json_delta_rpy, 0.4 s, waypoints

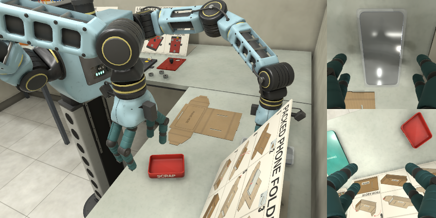R 466 -203 234, 0 0 -100, 0 100 0, 73, tips 19 -45 131, 19 45 131, -19 45 131, -19 -45 131. L 597 171 47, 0 0 -100, 25 -97 0, 109, tips 19 63 131, 19 -63 132, -19 -63 132, -19 63 132. Base. Camera 770 -436 572, -58 60 -55, 76 65 -10

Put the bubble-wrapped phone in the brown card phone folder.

{"right": {"position": {"x": 0.2, "y": -0.1, "z": -0.1}, "grip": 0.43, "thumb": {"thumb_x": 0.0, "thumb_y": 13.3, "thumb_z": 0.0}, "index": {"index_x": 0.0, "index_y": -13.0, "index_z": 0.0}, "middle": {"middle_x": 0.0, "middle_y": -13.0, "middle_z": 0.0}, "ring": {"ring_x": 0.0, "ring_y": 13.0, "ring_z": 0.0}}, "left": {"position": {"x": 11.4, "y": 2.4, "z": -31.9}, "rotation": {"roll": 0.3, "pitch": -0.3, "yaw": 0.5}, "grip": 0.78, "thumb": {"thumb_x": 0.0, "thumb_y": -12.0, "thumb_z": 0.0}, "index": {"index_x": 0.0, "index_y": 11.0, "index_z": 0.0}, "middle": {"middle_x": 0.0, "middle_y": 11.0, "middle_z": 0.0}, "ring": {"ring_x": 0.0, "ring_y": -11.0, "ring_z": 0.0}}, "base": {"forward": 0.2, "left": 0.0, "turn_left": 0.0}}
